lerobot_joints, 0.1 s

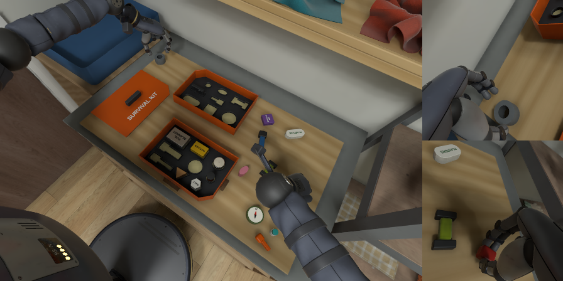R joints 85 62 -106 117 40 -79 103, 512 -321 35, 0 0 -100, 80 -60 0, 16, tips 15 24 125, 24 56 126, 7 55 126, -9 40 61, -21 40 55. L joints 75 38 -74 45 97 -55 -35, 724 329 64, 0 0 -100, -83 55 0, 49, tips 15 -15 124, 24 -79 126, 6 -79 125, -10 -40 66, -22 -40 59. Torso joints 647. Base. Camera 254 -207 642, 40 22 -89, 56 -83 4
{"right_j1.pos": 84.6, "right_j2.pos": 61.6, "right_j3.pos": -105.9, "right_j4.pos": 116.5, "right_j5.pos": 40.3, "right_j6.pos": -78.8, "right_j7.pos": 103.3, "right_grip.pos": 17, "right_thumb_x.pos": 15.0, "right_thumb_y.pos": 24.0, "right_thumb_z.pos": 124.6, "right_index_x.pos": 23.9, "right_index_y.pos": 55.7, "right_index_z.pos": 125.7, "right_middle_x.pos": 6.7, "right_middle_y.pos": 54.8, "right_middle_z.pos": 126.1, "right_ring_x.pos": -9.4, "right_ring_y.pos": 40.2, "right_ring_z.pos": 60.7, "right_little_x.pos": -20.7, "right_little_y.pos": 39.9, "right_little_z.pos": 55.2, "left_j1.pos": 75.2, "left_j2.pos": 37.7, "left_j3.pos": -73.9, "left_j4.pos": 44.7, "left_j5.pos": 97.2, "left_j6.pos": -54.6, "left_j7.pos": -35.0, "left_grip.pos": 51, "left_thumb_x.pos": 14.8, "left_thumb_y.pos": -14.6, "left_thumb_z.pos": 124.1, "left_index_x.pos": 24.0, "left_index_y.pos": -79.3, "left_index_z.pos": 125.5, "left_middle_x.pos": 6.4, "left_middle_y.pos": -78.6, "left_middle_z.pos": 125.1, "left_ring_x.pos": -9.8, "left_ring_y.pos": -40.0, "left_ring_z.pos": 65.7, "left_little_x.pos": -21.6, "left_little_y.pos": -39.6, "left_little_z.pos": 59.2, "t1.pos": 646.7, "forward.pos": 0.0, "left.pos": 0.0, "turn_left.pos": 0.0}

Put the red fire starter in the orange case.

{"right_j1.pos": 86.7, "right_j2.pos": 62.5, "right_j3.pos": -104.2, "right_j4.pos": 118.2, "right_j5.pos": 42.8, "right_j6.pos": -81.1, "right_j7.pos": 101.6, "right_grip.pos": 2, "right_thumb_x.pos": 15.8, "right_thumb_y.pos": 35.8, "right_thumb_z.pos": 122.7, "right_index_x.pos": 22.9, "right_index_y.pos": 50.7, "right_index_z.pos": 124.3, "right_middle_x.pos": 6.3, "right_middle_y.pos": 49.0, "right_middle_z.pos": 123.5, "right_ring_x.pos": -10.4, "right_ring_y.pos": 40.2, "right_ring_z.pos": 58.4, "right_little_x.pos": -20.8, "right_little_y.pos": 39.3, "right_little_z.pos": 54.4, "left_j1.pos": 75.2, "left_j2.pos": 37.8, "left_j3.pos": -73.9, "left_j4.pos": 44.9, "left_j5.pos": 97.2, "left_j6.pos": -54.6, "left_j7.pos": -34.9, "left_grip.pos": 51, "left_thumb_x.pos": 15.0, "left_thumb_y.pos": -14.7, "left_thumb_z.pos": 124.1, "left_index_x.pos": 24.0, "left_index_y.pos": -79.0, "left_index_z.pos": 125.5, "left_middle_x.pos": 6.5, "left_middle_y.pos": -78.4, "left_middle_z.pos": 125.1, "left_ring_x.pos": -9.8, "left_ring_y.pos": -40.0, "left_ring_z.pos": 65.6, "left_little_x.pos": -20.9, "left_little_y.pos": -39.7, "left_little_z.pos": 58.6, "t1.pos": 646.8, "forward.pos": 0.0, "left.pos": 0.0, "turn_left.pos": 0.0}
